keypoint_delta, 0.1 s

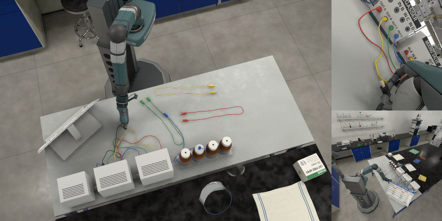R -310 1931 777, -22 97 -14, 16 -10 -98, 3, tips 18 34 106, 19 58 107, 6 45 62. Base. Camera 1943, -3 91 41, 100 3 0

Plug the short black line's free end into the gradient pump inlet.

R537507516502500492503501502t501509496i501491496m500500500 B500500500
